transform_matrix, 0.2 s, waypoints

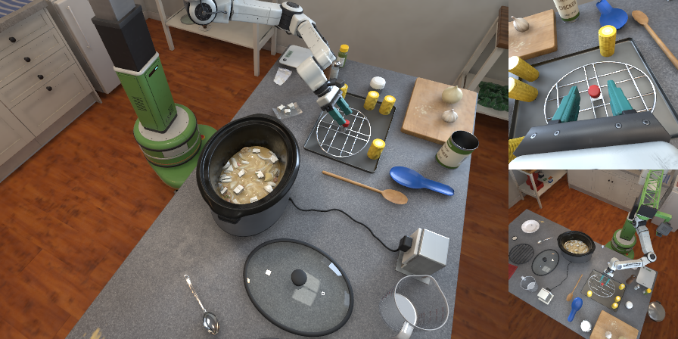R 959 -142 84, 75 -17 -64, -23 -97 0, 52. Base. Camera 916 -1010 886, -21 53 -82, 94 33 -3
matrix: 0.625 -0.228 0.747 0.959 -0.147 -0.974 -0.174 -0.142 0.766 -0.002 -0.642 0.084; gripper: 0.052
base: 0.000 0.000 0.000

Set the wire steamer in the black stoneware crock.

matrix: 0.624 -0.228 0.748 0.977 -0.147 -0.974 -0.175 -0.147 0.768 -0.001 -0.641 0.056
